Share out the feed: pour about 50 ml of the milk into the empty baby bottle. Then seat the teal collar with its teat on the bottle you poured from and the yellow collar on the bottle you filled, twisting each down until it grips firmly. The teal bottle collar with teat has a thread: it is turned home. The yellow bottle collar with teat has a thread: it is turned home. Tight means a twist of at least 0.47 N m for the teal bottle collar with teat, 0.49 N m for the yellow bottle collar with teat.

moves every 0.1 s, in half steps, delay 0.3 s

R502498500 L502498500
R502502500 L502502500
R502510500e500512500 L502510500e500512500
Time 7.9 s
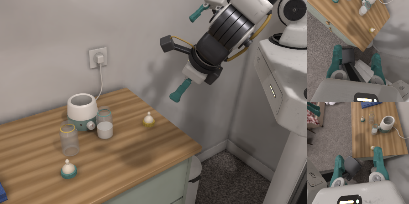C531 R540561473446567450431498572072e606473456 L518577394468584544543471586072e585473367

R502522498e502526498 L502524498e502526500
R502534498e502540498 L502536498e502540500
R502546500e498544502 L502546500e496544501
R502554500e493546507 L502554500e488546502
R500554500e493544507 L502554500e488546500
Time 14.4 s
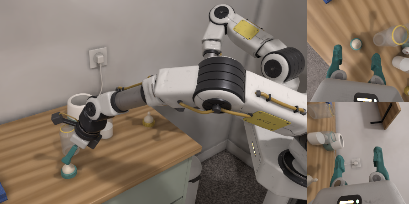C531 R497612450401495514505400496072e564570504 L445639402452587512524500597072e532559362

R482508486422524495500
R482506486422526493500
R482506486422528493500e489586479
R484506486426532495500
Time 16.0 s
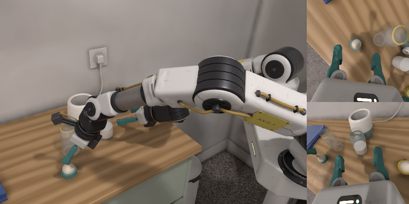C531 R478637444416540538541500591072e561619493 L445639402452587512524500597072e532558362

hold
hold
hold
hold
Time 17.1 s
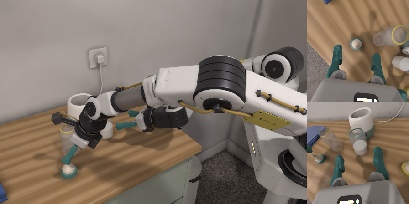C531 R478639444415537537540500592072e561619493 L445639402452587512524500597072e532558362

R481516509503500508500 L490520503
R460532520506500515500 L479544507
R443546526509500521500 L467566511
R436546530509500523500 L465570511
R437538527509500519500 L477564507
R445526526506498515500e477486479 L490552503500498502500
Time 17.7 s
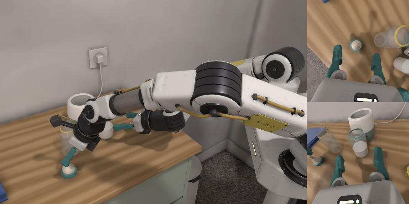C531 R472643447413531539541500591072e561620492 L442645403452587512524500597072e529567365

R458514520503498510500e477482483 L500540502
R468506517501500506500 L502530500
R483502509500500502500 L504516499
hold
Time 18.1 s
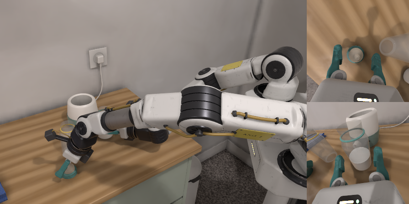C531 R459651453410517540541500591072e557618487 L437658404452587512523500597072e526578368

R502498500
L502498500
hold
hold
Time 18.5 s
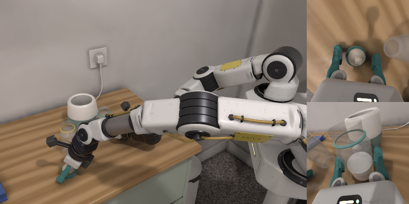C531 R456652454410516540541500591072e556618486 L437661404451587512523500597072e526580368

R502498500500500502460 L504498499500500500460
R502498500500500502460 L504498499500500500460
R502498500500500500460 L504496499500500500460
R502498500500500500460
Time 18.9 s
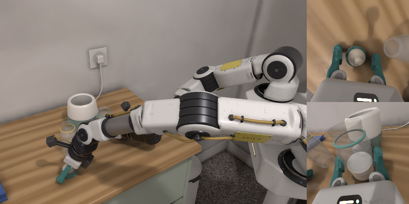C531 R456652454410516540540500591072e556618486 L437661404451587512523500597072e526580369

R504498499500500500490 L502498500500500500460
R504498499500500500490 L502498500500500500490
R502498500500500500490 L504482499500502500490
L504456499500502502490
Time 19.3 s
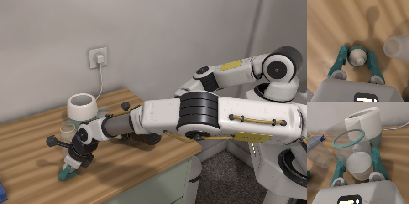C531 R456652454410516540541500591061e556618486 L437661404452587512523500597045e526580369

R501486494498494500500 L507426503500504502500
R500462484494486499500 L511406506500506500500
R496448472490476497500 L520396513500508498500
R495450462486470498500 L531396518500508498500
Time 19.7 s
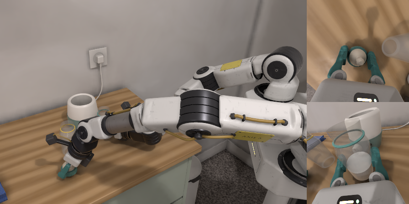C531 R456652454410516540540500592061e556618487 L437656404451586512524500597045e527574367

R493464453484466498500 L542402526500510500500
R492480449483464496500 L553410533500510500500e532428497
R492492449483464496500 L560418540500510498500
R493494451483464496500 L567424543500510498500
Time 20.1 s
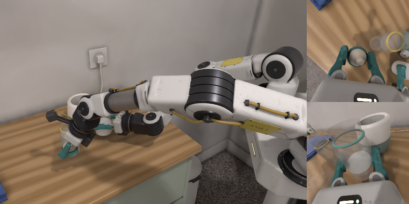C531 R455644449405519526527506596061e557614491 L441638407452586514528500596045e530563364

R493496451483464496500 L569426543500510498500
R494496448484464498500 L569426543500510498500
R494496448482464499500 L569428543500510498500
R495496450481464497500 L567432541502510498500
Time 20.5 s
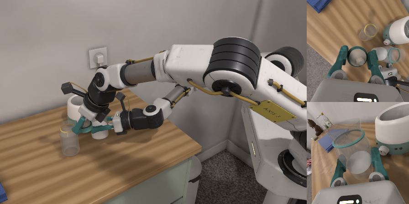C531 R453642438403523500504517598061e557612493 L452621414452586517535500594045e538548363

R494496448483464496500 L556442534502508498500
R496496448483462496500 L540456526500506500500
R497496450483464496500 L524476515
R495494450483464496500 L511488506
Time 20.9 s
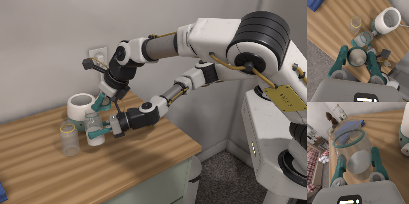C531 R451641427407523470477531592061e556611492 L467605423454586521542500591045e548536363

R494494448484464498500
R497494450482464499500
R498492456479468493500
R499486468476476487500
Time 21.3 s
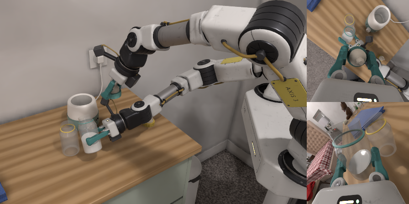C531 R450641418417521448459540582061e555612489 L471601426454586522543500590045e550534364

R499480480473484484500
R499478492472492478500
R496476501472498476500
R497474505472500476500
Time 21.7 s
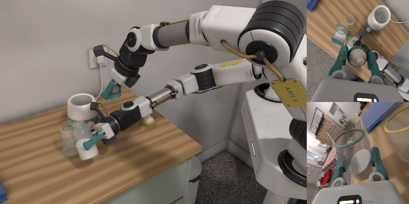C531 R448639408433514427445555562060e551614481 L471601426455586522543500590045e550534364

R500478502477500479500
R500484502484500484500
R502490502491500491500
hold
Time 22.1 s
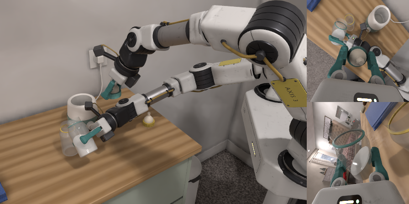C531 R447635408436510424454575548061e550611481 L471601426455586522543500590045e550534364

hold
R502498500
hold
hold
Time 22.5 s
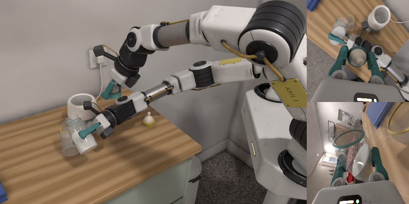C531 R447633409437509423459580544061e549610481 L471601426455586522543500590045e550534364

R502498500495500495500
R500498502491500491500
R498498502486500488500
R499496504484500484500
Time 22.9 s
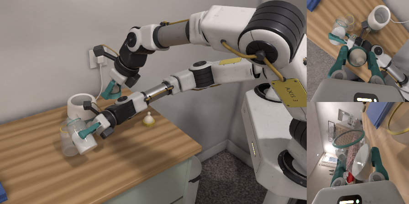C531 R447633409437509423459580544060e549610481 L471601426455586522543500590045e550534364

R497490507479500481500
R495484509476500477500
R493480509476500477500
R495482507479500479500
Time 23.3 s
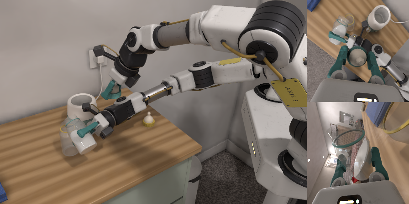C531 R447633409438508422467588535061e549610480 L471601426455586522543500590045e550534364

R498484502482500484500
R502488502486500488500
R502492500491500491500
R502492500493500493500
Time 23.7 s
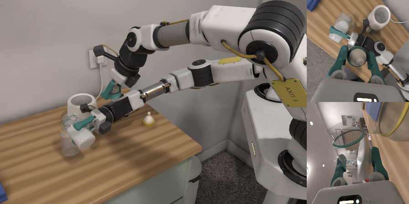C531 R445630411439505421480596521061e548608480 L471601426455586522543500590045e550534364

R502494500495500495500e501506496
R504494499495500497500e502506498
R504494499495500497500e497502496
R502494500495500497500e497498496
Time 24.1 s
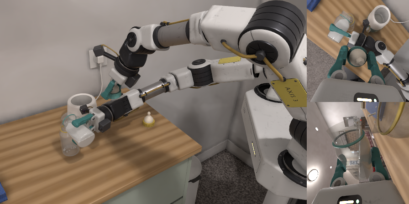C531 R445629411439503421488598513061e548608480 L471601426455586522543500590045e550534364

R502494502495500495500e497500496
R502494500495500495500
R502494500495500495500
R504494499495500495500
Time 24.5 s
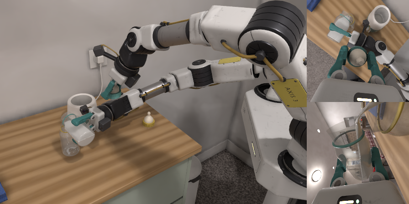C531 R445628411439502421490599510060e548608480 L471601426455586522543500590045e550534364

R504494501495500497500
R502494502495500497500
R502494500493500495500
R502494500493500495500
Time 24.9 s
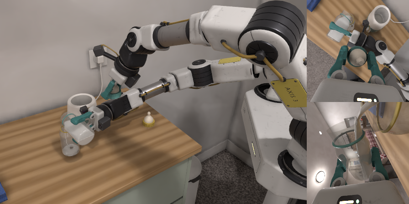C531 R445628411439502421494600506060e548608480 L471601426455586522543500590045e550534364

R502494500495500497500
R502494500495500497500
R502494500497500496500
hold
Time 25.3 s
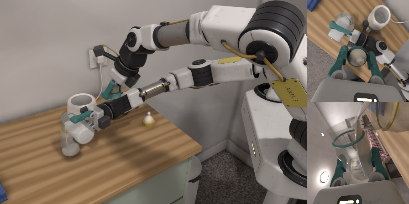C531 R445627411439500421498600502060e548608480 L471601426455586522543500590045e550534364

hold
hold
hold
hold
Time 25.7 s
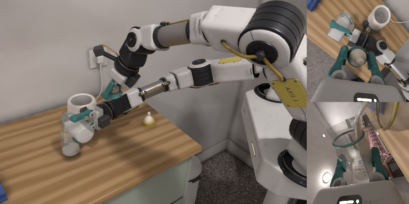C531 R444626411439500421500600500060e548608480 L471601426455586522543500590045e550534364

hold
hold
hold
hold
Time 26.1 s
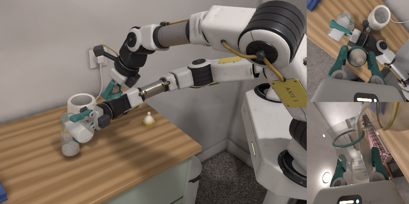C531 R444626412439500421500600500060e548608480 L471601426455586522543500590045e550534364

R504498499500500502500
R504504499507500509500
R504510497516500516500
R504514497524500523500
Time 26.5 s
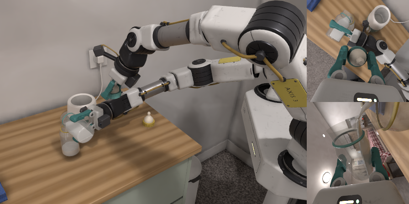C531 R444626412439500421500600500060e548608480 L471601426455586522543500590045e550534364

R506516497528500526500
R509516495530500528500
R511516492530500528500
R513518490530500528500
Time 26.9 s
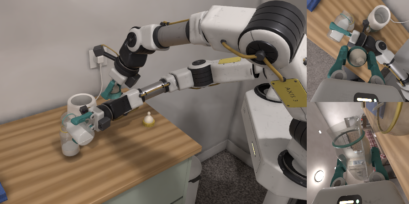C531 R445628411439502421490599510060e548608479 L471601426455586522543500590045e550534364

R512518488530500528500
R511518490530500528500
R511516492528500528500
R509516493528500528500
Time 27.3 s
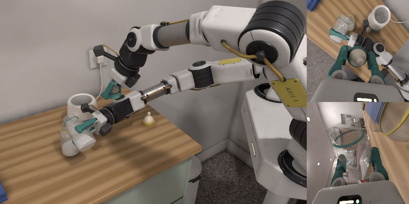C531 R446632410438507422471591531060e549610480 L471601426455586522543500590045e550534364

R509514493528500528500
R507516495530500528500
R508514501530504526500
R514510510529512520500
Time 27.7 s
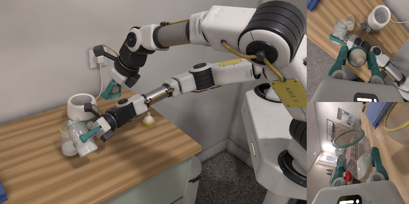C531 R448637408436511424452572550060e550613480 L471601426455586522543500590045e550534364

R517508522527522516500
R521504533524528509500
R524502539519534505500
R526502543517536504500e519492536
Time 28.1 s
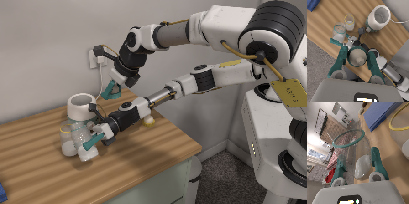C531 R449640408432515429445553564060e552614483 L471601426455586522544500590045e550534364

R526502541517538504500e514490528
R526500541517538504500
R526500541518538501500
R526500543518538501500
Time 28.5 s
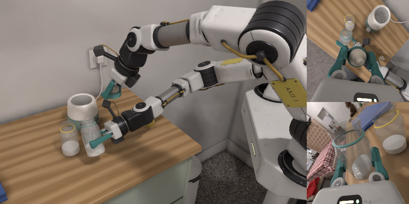C531 R454641416417520448459540582060e556614491 L471601426455586522544500590045e550534363

R526500543516538502500
R526500543517538504500
R526500543519538503500
R526500541519538503500
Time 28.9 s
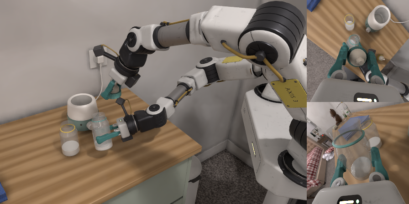C531 R460641426405524478484526595060e559612495 L471601426455586522544500590045e550534364

R526500541517538504500 L504500501
R526502541517538504500 L514514510500504500500
R526510541519538503500 L525532521500508500500
R526528537517536504500 L537550529500510500500
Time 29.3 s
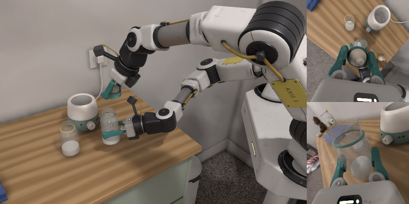C531 R465642435403522506509514599060e559614494 L471601426455586522543500590045e550534364

R521544531515532504500 L543560534500510500500
R513546518510522503500 L544560536500510500500
R507536507504512501500 L539554533500510500500
R504520499e492500487 L530540526500508500500
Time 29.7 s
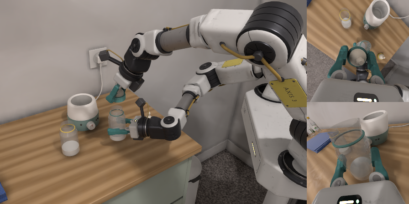C531 R470644442406518529531504595060e559617492 L475607430456587524547500588045e550535365

L520524515500506500500
L513510506
hold
L502498500
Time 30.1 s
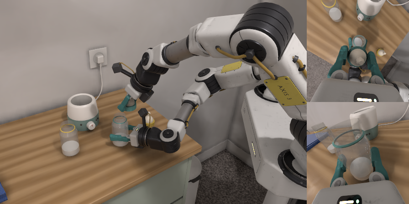C531 R471652444410516540540500591060e557619487 L482619437458587526553500585045e548536370

hold
hold
hold
hold
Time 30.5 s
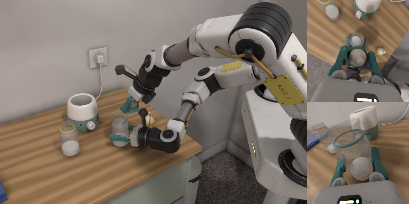C531 R471652444410516540540500591060e557619487 L484620438458587527554500584045e548536370

L481510511
L461522524
L454534529
L459536524
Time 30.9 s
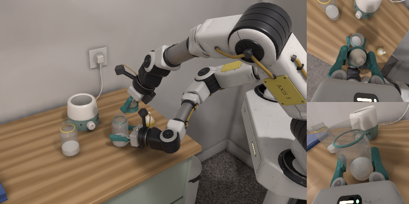C531 R471652444410516540540500591060e557619487 L483620438458587527554500584045e547538371

L474532516
L489526506
L500514502
hold
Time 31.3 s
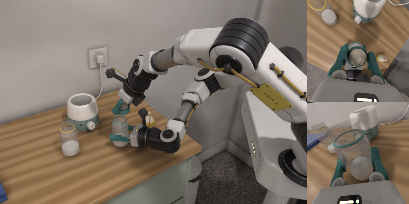C531 R471652444410516540540500592060e557619487 L475627443459587527554500584045e540545374

hold
hold
L502502498
L502506498
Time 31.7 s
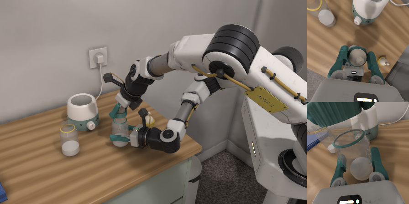C531 R471652444410516540540501592060e557619487 L473630444458587527554500584045e539548376

L502510498
L502512500
L502508500
hold
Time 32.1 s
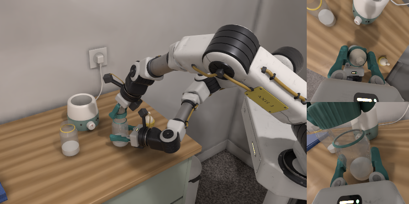C531 R471652444410516540540501592060e557619487 L473631444458587527554500584045e538548376

hold
L502502500
L502508500500500500517
hold
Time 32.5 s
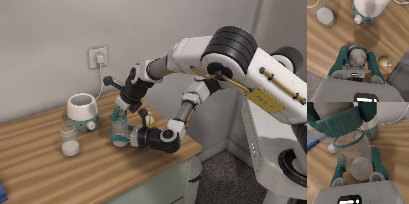C531 R471652444410516540540501592060e557619488 L473633444458587527554500584045e538549376

hold
hold
hold
hold
